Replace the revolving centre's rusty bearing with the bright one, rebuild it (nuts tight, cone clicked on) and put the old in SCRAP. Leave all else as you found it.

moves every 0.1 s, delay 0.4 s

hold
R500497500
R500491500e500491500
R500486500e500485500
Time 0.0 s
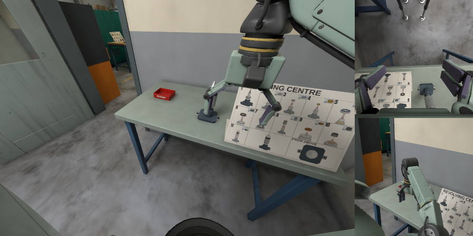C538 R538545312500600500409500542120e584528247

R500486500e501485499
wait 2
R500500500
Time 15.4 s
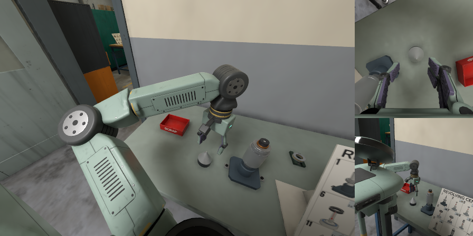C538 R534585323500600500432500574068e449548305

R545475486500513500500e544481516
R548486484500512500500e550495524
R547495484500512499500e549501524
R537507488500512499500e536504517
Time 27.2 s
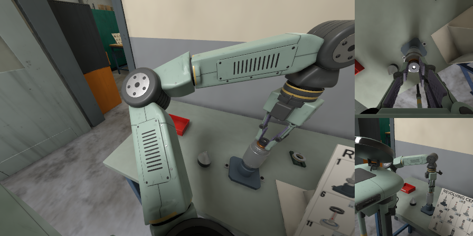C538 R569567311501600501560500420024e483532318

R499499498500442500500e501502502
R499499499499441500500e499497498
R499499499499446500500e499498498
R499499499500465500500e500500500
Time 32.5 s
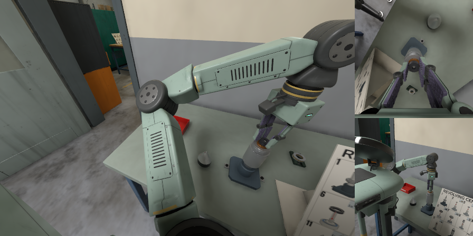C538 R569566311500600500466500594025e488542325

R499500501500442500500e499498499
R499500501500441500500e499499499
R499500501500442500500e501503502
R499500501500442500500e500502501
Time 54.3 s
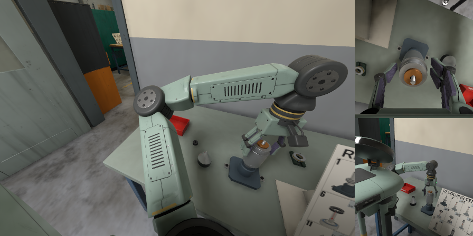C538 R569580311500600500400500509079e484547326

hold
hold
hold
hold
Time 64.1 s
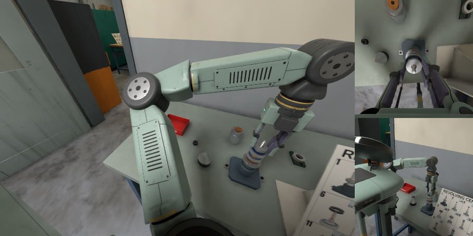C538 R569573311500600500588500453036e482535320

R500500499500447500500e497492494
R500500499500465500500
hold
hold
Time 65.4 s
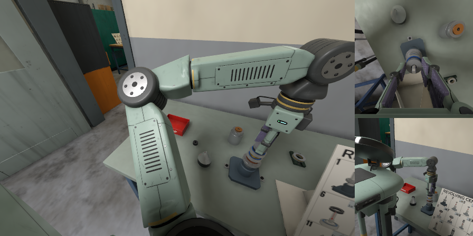C538 R569573311500600500565500576036e481532317

R500500500500554500500e507515509
R500501500500553501500e502501501
R500500500501554501500e501501501
R500500500500554500500e501503502
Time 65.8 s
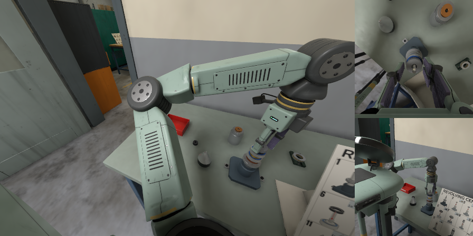C538 R569573311500600500593500536046e484540323

R500500500500554500500e499500500
R500500500500555500500e498496498
R500500500500553500500e501502501
R500500500500555500500e500502501
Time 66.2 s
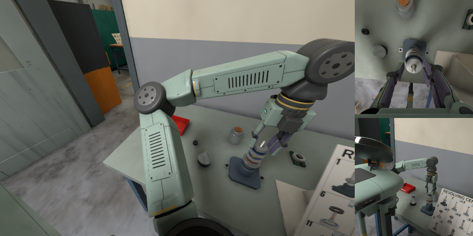C538 R569573311500600500592500461046e486544325

R500500500500555500500e499500500
R500500500500554500500e499499499
R500500500500553500500e500500500
R500500500500554500500e499498499
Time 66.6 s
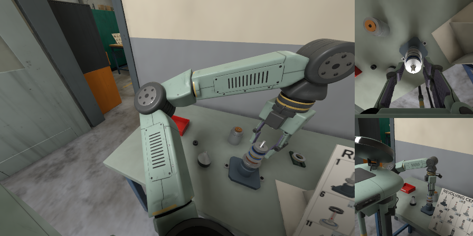C538 R569573311500600500548500412045e486544326

R500500500500554500500e501501501
R500500500500555500500e501503501
R500500500500555500500e500500500
R500500500500555500500e499496498
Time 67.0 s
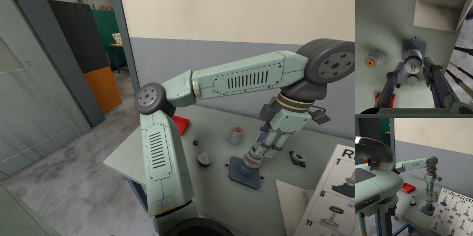C538 R569573311500600500463500407045e486544326

R500500500500554500500e499498499
R500500500500554500500e500500500
R500500500500554500500e501501501
R500500500500555500500e501502501
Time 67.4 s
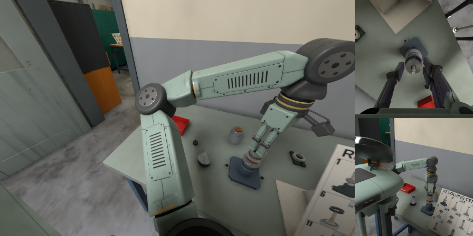C538 R569573311500600500409500459045e486544326

R500500500500555500500e501501500
R500500500500554500500e499497498
R500500500500554500500e503505503
R500500500500550500500
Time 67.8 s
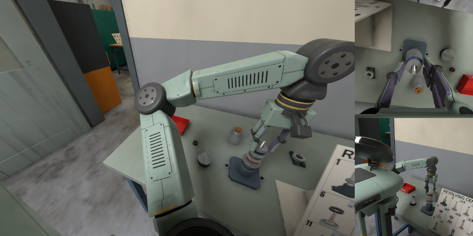C538 R569573311500600500406500534045e486544326

R500500500500533500500
R500500500
R500500499500502500500
hold
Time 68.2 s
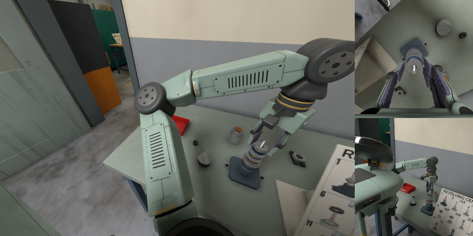C538 R569573311500600500457500590046e486545326

hold
R500500501500499500480
hold
R500500500
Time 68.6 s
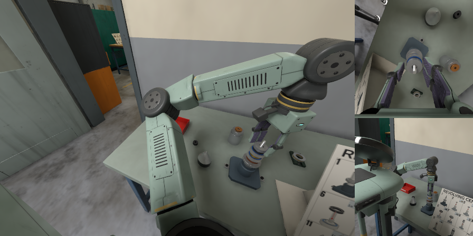C538 R569573311500600500485500599046e489549328

R500500500500496500500
R500500499500477500500e493485492
R500500499500456500500
R500500499500444500500
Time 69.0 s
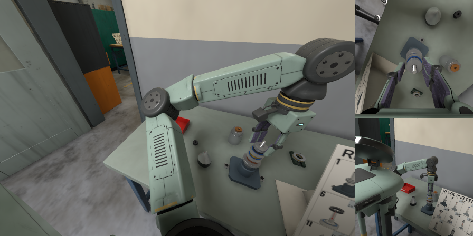C538 R569573311500600500485500599041e489549328

R500500499500442500500
R500500499500441500500e492478486
R500500499500443500500e497490494
R500500499499443500500e499496497
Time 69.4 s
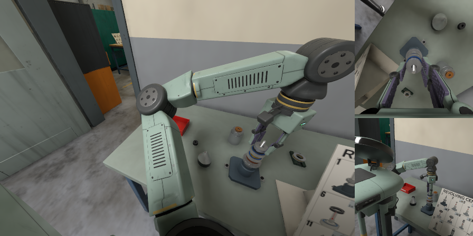C538 R569573311500600500455500589037e486544325

R500500499499442500500e499497498
R500500499500442500500e500500500
R500500499500442500500e501504503
R499500499499443500500e501505503
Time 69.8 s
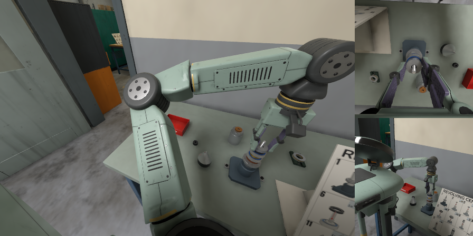C538 R569573311500600500407500537036e483536320

R499500499499443500500e499500500
R499500499499441500500e499498498
R500500499500442500500e500499499
R500500499500442500500e500500500
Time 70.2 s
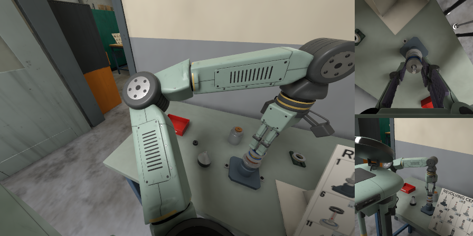C538 R569573311500600500415500447036e483535320

R499500499500442500500e501504503
R499500499500443500500e500502502
R499500499500441500500e499500500
R500500498500441500500e499500500
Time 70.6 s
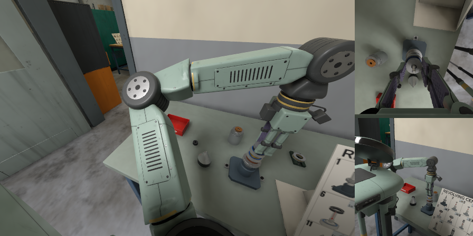C538 R569573311500600500471500404036e482535319

R500500499500443500500e500501500
R500500499500443500500e499498498
R500500499500442500500e499500500
R500500499500441500500e501502502
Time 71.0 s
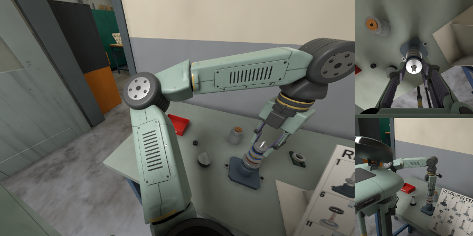C538 R569573311500600500560500420036e482535320

R500500499500442500500e500503502
R500500499500442500500e500502501
R500500499500445500500e498497498
R500500499500465500500
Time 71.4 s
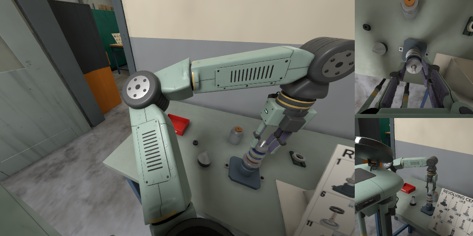C538 R569573311500600500599500489036e483534319

R500500499500487500500
hold
hold
R500500499500501500510
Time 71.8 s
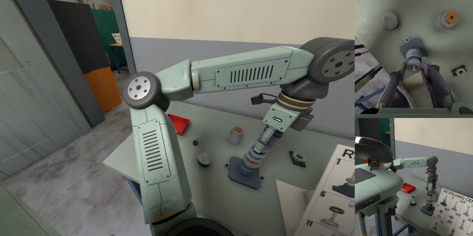C538 R569573311500600500576500565036e483535319

R500500499500504500509
R500500499500522500500
R500500500500542500500e508525517
R500501500500553500500
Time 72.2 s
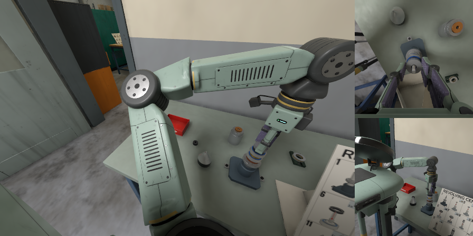C538 R569573311500600500568500574036e482533319

R500501500500553500500e509521513
R500500500500553500500e504509505
R500499500500554500500e501502501
R500500500500554500500e499498499
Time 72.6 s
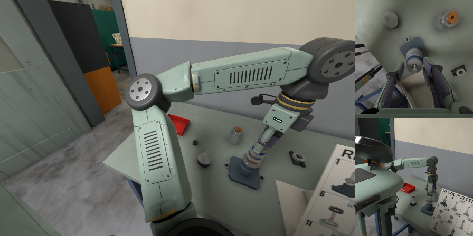C538 R569573311500600500581500558046e484538322

R500500500500555500500e498496498
R500500500500553500500e501502501
R500500500500553500500e501502501
R500500500500555500500e500500500
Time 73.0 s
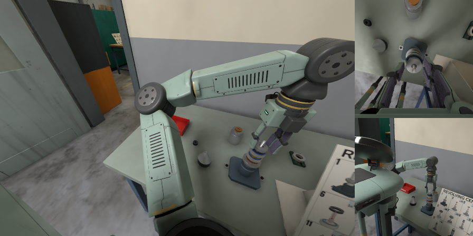C538 R569573311500600500597500477046e486544325

R500500500500553500500e499499499
R500500500500555500500e500501500
R500500500500554500500e500502501
R500500500500553500500e501501501
